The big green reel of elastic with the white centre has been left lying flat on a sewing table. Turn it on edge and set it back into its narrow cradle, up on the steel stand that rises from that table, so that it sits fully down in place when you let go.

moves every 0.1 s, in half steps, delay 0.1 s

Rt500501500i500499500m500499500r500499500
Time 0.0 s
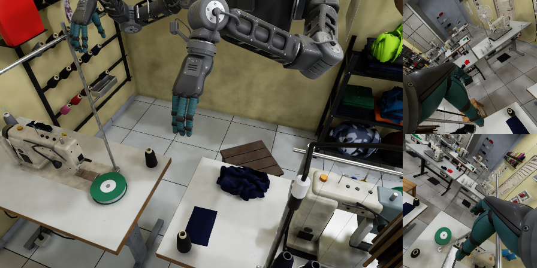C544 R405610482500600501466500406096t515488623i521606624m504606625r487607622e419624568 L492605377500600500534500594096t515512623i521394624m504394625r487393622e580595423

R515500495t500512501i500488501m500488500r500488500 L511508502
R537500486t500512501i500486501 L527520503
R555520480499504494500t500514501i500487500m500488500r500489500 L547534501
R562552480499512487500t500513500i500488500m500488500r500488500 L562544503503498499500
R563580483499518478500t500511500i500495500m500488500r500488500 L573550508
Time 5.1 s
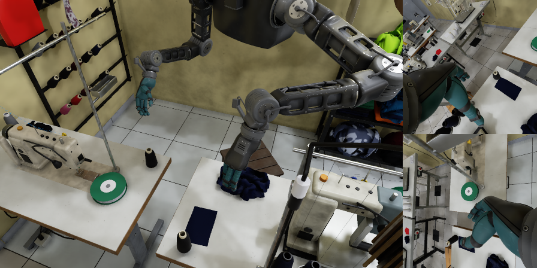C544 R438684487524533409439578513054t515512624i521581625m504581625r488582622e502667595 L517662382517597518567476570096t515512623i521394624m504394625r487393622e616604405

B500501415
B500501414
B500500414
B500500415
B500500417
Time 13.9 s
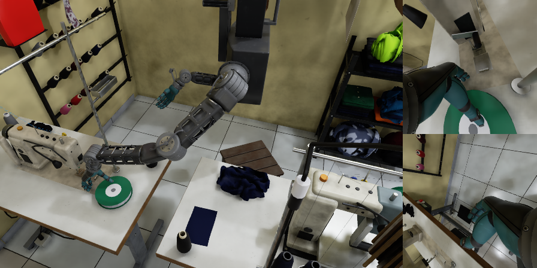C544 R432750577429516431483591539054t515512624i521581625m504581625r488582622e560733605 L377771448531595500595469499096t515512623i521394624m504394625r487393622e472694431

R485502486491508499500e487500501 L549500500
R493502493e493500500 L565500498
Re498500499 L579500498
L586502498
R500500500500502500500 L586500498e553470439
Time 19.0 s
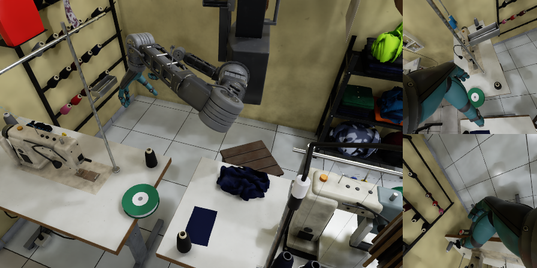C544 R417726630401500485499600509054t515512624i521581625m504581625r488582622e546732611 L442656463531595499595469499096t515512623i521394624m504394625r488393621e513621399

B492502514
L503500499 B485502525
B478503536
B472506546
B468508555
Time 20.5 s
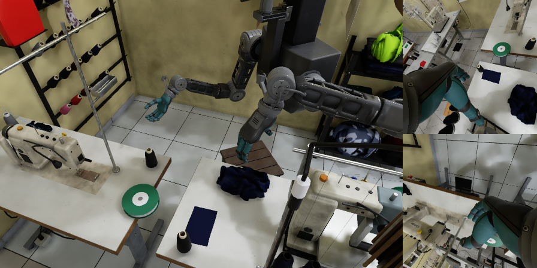C544 R431726520427500432494600507054t515512624i521581625m504581625r488582622e547732578 L546656397526595517579469553096t515512623i521394624m504394625r488393621e641622384

B481520561
B485518554
B488515545
B492511535
B495508524
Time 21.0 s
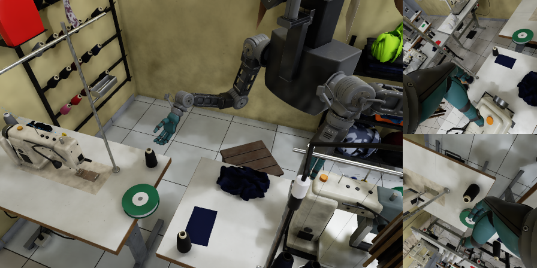C544 R447726479443500418493600505054t515512624i521581625m504581625r488582622e548732561 L586656384521595523566469569096t515512623i521394624m504394625r488393621e682622392

B497504512
hold
hold
hold
hold
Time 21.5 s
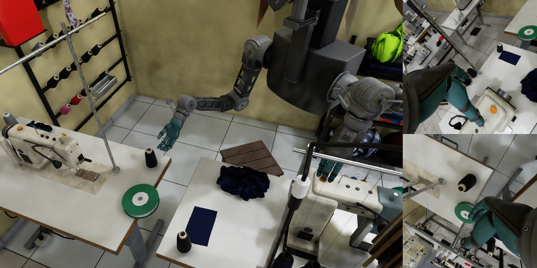C544 R451726471447500415492600505054t515512624i521581625m504581625r488582622e548732557 L594656382521595523563469571096t515512623i521394624m504394625r488393621e689621395

hold
hold
hold
R501518487
R503538473
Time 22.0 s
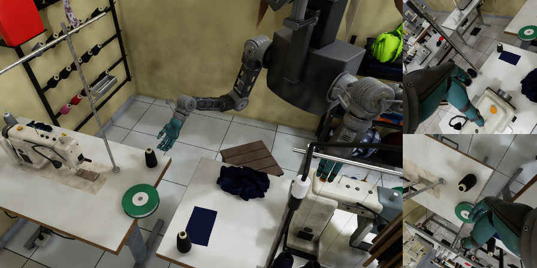C544 R451726471447500415492600505054t515512624i521581625m504581625r488582622e548732557 L594656382521595523563469571096t515512623i521394624m504394625r488393621e689621395

R505560458
R506576449
R507584443e512502470
R507586443e506500468
R507586443e503500464
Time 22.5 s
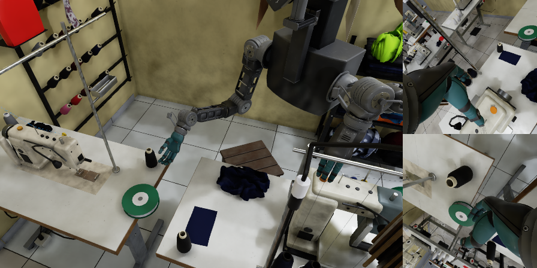C544 R452742460447500415492600505054t515512624i521581625m504581625r488582622e551733551 L594656382521595523563469571096t515512623i521394624m504394625r488393621e689621395

R507584443e501498461
R504588448e495496464
R502588459e490496468
R499582476e486496477
R495570485e483494482
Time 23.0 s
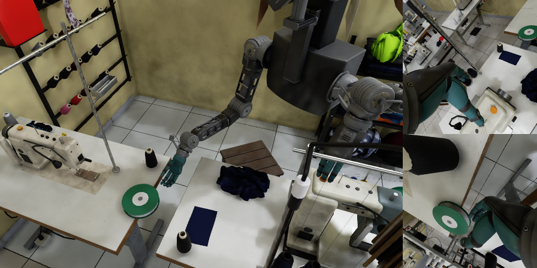C544 R453765446447500415492600505054t515512624i521581625m504581625r488582622e550732542 L594656382521595523563469571096t515512623i521394624m504394625r488393621e689621395

R484552480501502498500e471490475
R472532466
R465514454
R464504452t500506500i500495500m500495500r500495500
R467500455
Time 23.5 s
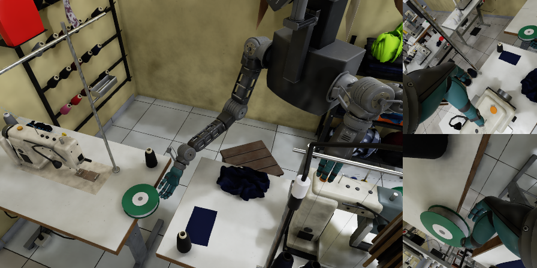C544 R447778437447500415492600505054t515512624i521581625m504581625r488582622e540728531 L594656382521595523563469571096t515512623i521394624m504394625r488393621e689621395

R471500460i500495500m500495500r500495500
R478500467t500504500i500495500m500495500r500495500
R485500479t500504500i500495500m500495500r500495500
R492500490i500496500m500495500r500495500
Rt500504500i500496500m500495500r500495500
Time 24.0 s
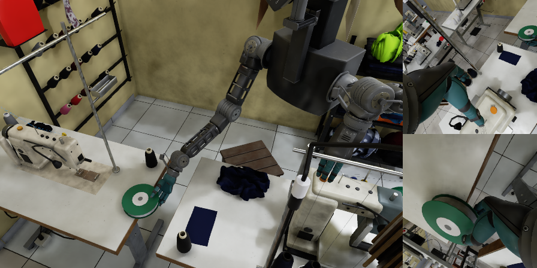C544 R441778428447500415492600505037t515520624i521572625m504572625r488573622e533722522 L594656382521595523563469571096t515512623i521394624m504394625r488393621e689621395

Rt500504500i500496500m500495500r500495500
Rt500504500i500496500m500495500r500494500
Rt500504500i500495500m500495500r500494500
Rt500501500i500501500m500500499r500494500
Rt501513497i500493498m500496498r500497500
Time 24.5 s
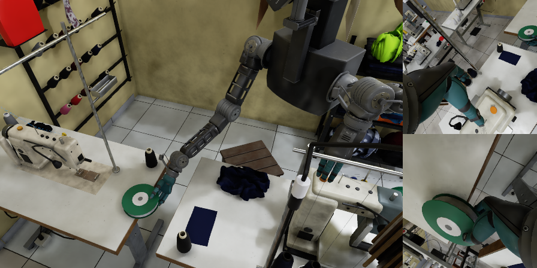C544 R441778428447501415493600505028t515524625i521568626m504567626r488566622e532722522 L594656382521595523563469571096t515512623i521394624m504394625r488393621e689621395

Rt502528491i499486496m500492497r500496498
Rt504537485i499479493m500489496r501493498
Rr501493498
R500498500t504536485i500479493m501488496
R502484501
R502466504
R502444508t502536485e517514522
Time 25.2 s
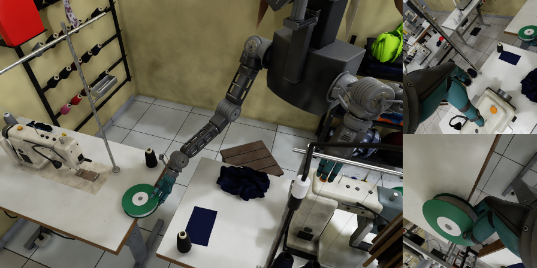C544 R441775429447501415493600506025t518527624i521567625m504565625r488563622e534723523 L594656382521595523563469571096t515512623i521394624m504394625r488393621e689621395

R499428516502498504500e517516529
R493414533509494513500
R488410549516490520500
R485414561520488524500t498536484i499478492
R482418567522488528500
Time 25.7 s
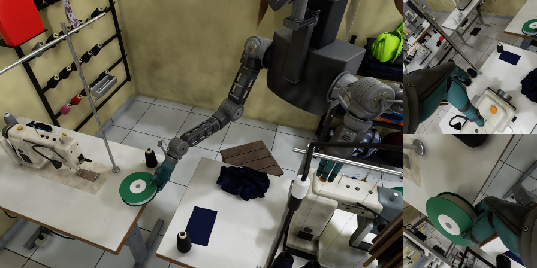C544 R440755437451504413483598513024t519527624i521568625m504565625r488562622e537727534 L594656382521595523563469571096t515512623i521394624m504394625r488393621e689621395

R483422569523486531500e483506569
R484422568523486531500e476500572
R484422568522486528500e473494570
R482420567522486528500
R482422567522486528500
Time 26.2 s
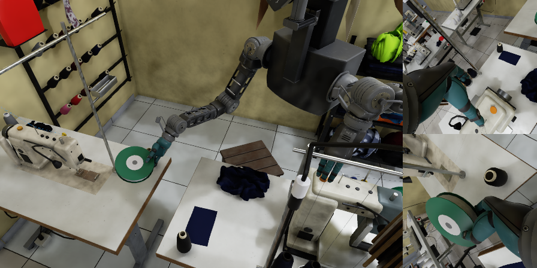C544 R436735455460511409457585530024t518527624i521568625m504565625r488562622e531727552 L594656382521595523563469571096t515512623i521394624m504394625r488393621e689621395

R481422568522486528500t497536485r500495498
R483422569524486529500e468474570
R484422568524488529500e469470572
R485422566522488528500e470466571
R485422566522486528500e473462570
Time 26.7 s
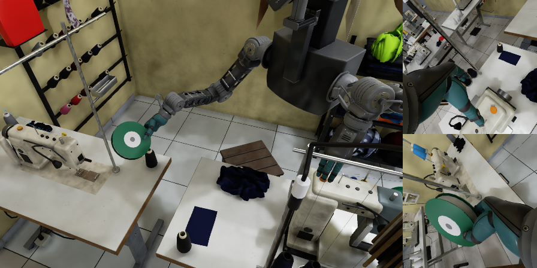C544 R432715473467523408433563540025t517527624i521567625m504565625r487563622e523720570 L594656382521595523563469571096t515512623i521394624m504394625r488393621e689621395

R484420568522486528500e473456570
R484416568522486528500e475450569
R484410563522488528500e474446564
R486404560522488525500e474442560
R488400554520488524500e474440552
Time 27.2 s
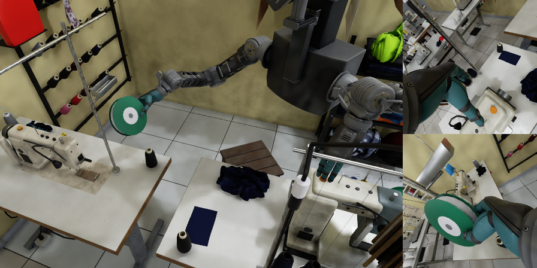C544 R429694491470534411416535541025t516527624i521567625m504565625r487563622e516706588 L594656382520595523563469571096t515512623i521394624m504394625r488393621e689622395

R486394548518488523500e475440543
R488392542517490522500e473440535
R489390536514492518500e471438527
R490390531513494517500e471436520
R489388529511494516500
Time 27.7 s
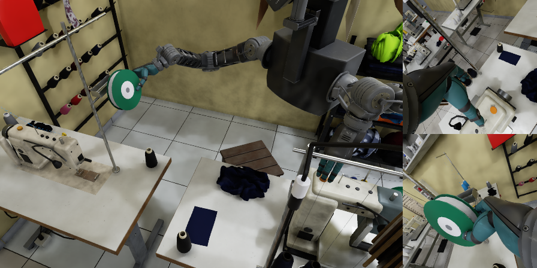C544 R426669502471543414408513537025t516526624i521567625m504565625r487563622e510693596 L594656382521595523563469571096t515512623i521394624m504394625r488393621e689622395

R487390528512492515500
R480394528510492514500
R453412530509494513500
R429436531506496509500
R421466528
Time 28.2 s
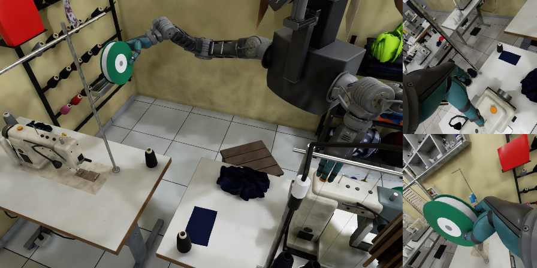C544 R420642509471548417405497532025t515526624i521566625m504565625r487564622e503676598 L594656382521595523563469571096t515512623i521394624m504394625r488393621e689621395

R428490521
R445504513499500502500
R461502509
R478500505499502502500
hold
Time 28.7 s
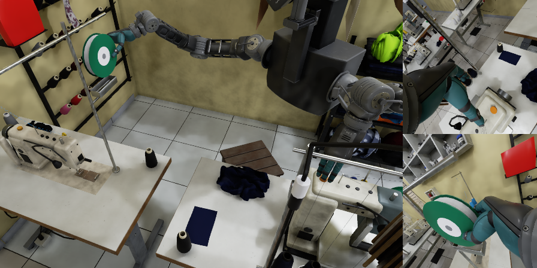C544 R402638514471549418405495531025t515526624i521566625m504565625r487564622e497672591 L594656382521595523563469571096t515512623i521394624m504394625r488393621e689621395

hold
hold
R498504496502500501500
R494510491503498502500
R490516486505498503500
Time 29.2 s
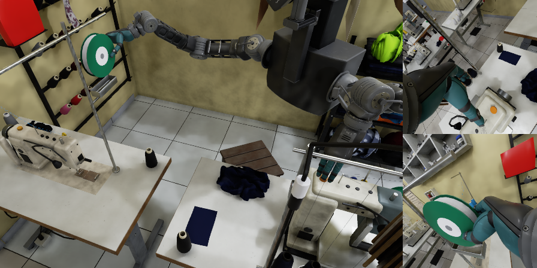C544 R402639514470549418405494531025t515526624i521566625m504565625r487564622e497672591 L594656382521595523563469571096t515512623i521394624m504394625r488393621e689621395

R491520485505498503500
R493524489503498502500
R495526492
R496526495
R498528496
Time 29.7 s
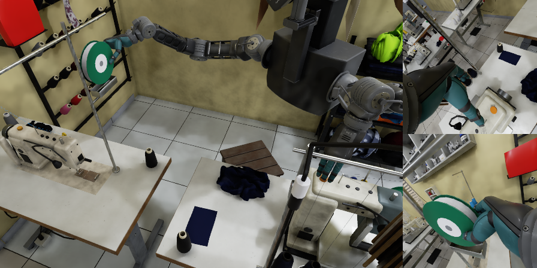C544 R400645511471552420405491529025t515526624i521566625m504565625r487564622e497674589 L594656382521595523563469571096t515512623i521394624m504394625r488393621e689621395

R498526499
R500520500
R499516502
R500514500
R500510500
